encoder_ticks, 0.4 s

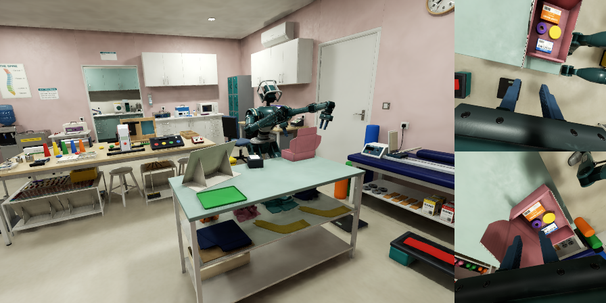R joints 70 35 -48 96 80 -102 -12, 508 -141 231, 13 30 -94, -91 42 1, 31. L joints 103 24 -95 45 113 -99 -66, 596 198 268, -10 -24 -97, -99 1 10, 36. Torso joints 363. Base. Camera 2034 -1395 609, -88 39 -26, 42 91 -5
2844,2446,1498,3140,2959,889,1908,31,3217,2323,972,2565,3335,925,1295,36,363,0,0,2048

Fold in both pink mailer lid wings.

3037,2356,1338,2723,3062,832,1468,35,3178,2211,964,2386,3327,925,1224,36,365,0,0,2048
